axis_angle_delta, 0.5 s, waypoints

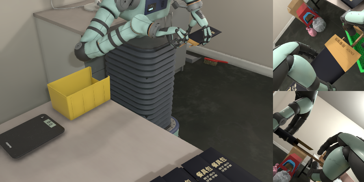R 480 -289 302, 65 26 -71, 73 2 68, 10, tips 15 24 90, 15 55 91, 5 36 61. L 479 -200 306, -21 1 -98, -98 -7 21, 68, tips 12 1 104, 18 -80 105, 4 -80 105. Camera 1056 -1166 737, -59 61 -53, 73 69 -1

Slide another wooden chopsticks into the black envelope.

right position: 0.2 -3.1 0.0; rotation: -0.03 -0.04 -1.00 0.5; gripper: 1.0; thumb: 0.0 -0.1 0.0; index: 0.0 0.0 0.0; middle: 0.0 0.0 0.1
left position: -0.1 0.0 0.0; gripper: 5.3; thumb: 0.1 -0.5 0.1; index: 0.0 0.4 0.0; middle: -0.1 0.2 0.0
